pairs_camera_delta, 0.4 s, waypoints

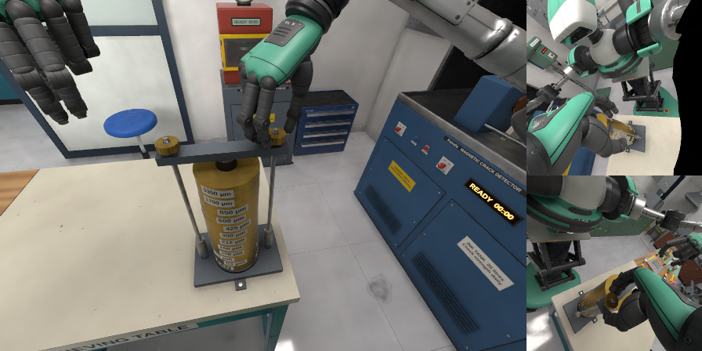R 20 -65 319, -2 74 68, -75 44 -49, 37, tips 15 21 124, 23 73 125, 6 73 125, -10 40 66, -21 39 59. L -223 -84 238, -1 73 69, -70 -49 51, 48, tips 15 -15 124, 23 -79 125, 6 -78 125, -10 -40 66, -21 -39 59. Base. Camera 1311, 2 -73 -68

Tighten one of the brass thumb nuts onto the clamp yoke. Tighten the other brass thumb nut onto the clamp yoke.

R: position x=+1 y=+1 z=-1 rotation rx=+0.1 ry=-1.5 rz=-1.4 grip=+1 thumb thumb_x=+0 thumb_y=+0 thumb_z=+0 index index_x=+0 index_y=+1 index_z=+0 middle middle_x=+0 middle_y=-1 middle_z=-1 ring ring_x=+0 ring_y=+0 ring_z=-1 little little_x=-1 little_y=+0 little_z=+0 | L: position x=+0 y=+1 z=+0 grip=+1 thumb thumb_x=+0 thumb_y=+0 thumb_z=+0 index index_x=+0 index_y=+0 index_z=+0 middle middle_x=+0 middle_y=-1 middle_z=+0 little little_x=+0 little_y=+0 little_z=+0 | base forward=+0 left=+0 turn_left=+0.0
